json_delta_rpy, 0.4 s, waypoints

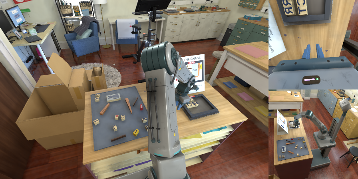R 445 -299 85, -1 0 -100, -100 -2 1, 20. Base. Camera 4 126 720, 72 -21 -67, -29 -96 0

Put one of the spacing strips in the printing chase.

{"arm": {"position": {"x": -20.0, "y": 121.8, "z": 0.2}, "rotation": {"roll": 0.0, "pitch": 0.3, "yaw": 1.5}}}
